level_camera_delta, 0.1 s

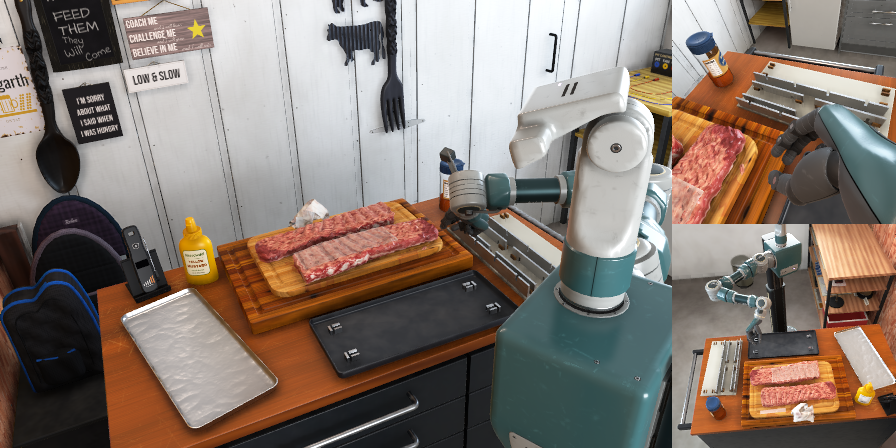R 213 657 1155, -45 75 49, 85 20 48, 13, tips 15 33 124, 24 61 126, 6 60 126, -10 40 66, -22 39 60. Base. Camera 826, -4 48 88, 100 8 0

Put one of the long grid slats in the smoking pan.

R521512517489503488501t500500500i500500500m500500500r500500501l501500500 B500500500
